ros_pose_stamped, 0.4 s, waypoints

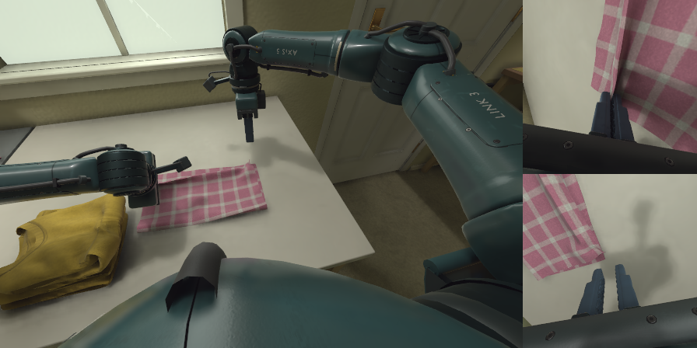R 540 -93 888, -14 0 -99, 98 -16 -13, 16. L 478 172 831, 58 17 -80, -81 5 -58, 2. Base. Head -14 48. Camera 105 -19 1226, 64 -16 -75, -24 -97 0
right_pose: {position: {x: 0.5400, y: -0.0926, z: 0.8883}, orientation: {x: -0.759, y: -0.647, z: 0.054, w: 0.043}}
right_gripper: {position: 0.0164}
left_pose: {position: {x: 0.4777, y: 0.1716, z: 0.8310}, orientation: {x: -0.671, y: 0.668, z: -0.155, w: 0.280}}
left_gripper: {position: 0.0023}
base: {forward: 0.0000, left: 0.0000, turn_left: 0.000}
head: {pan: -0.241, tilt: 0.846}

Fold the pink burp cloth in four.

right_pose: {position: {x: 0.5400, y: -0.0926, z: 0.8886}, orientation: {x: -0.759, y: -0.647, z: 0.054, w: 0.043}}
left_pose: {position: {x: 0.4692, y: 0.1717, z: 0.8246}, orientation: {x: -0.668, y: 0.665, z: -0.161, w: 0.291}}
left_gripper: {position: 0.0000}
base: {forward: -0.0001, left: 0.0000, turn_left: 0.000}
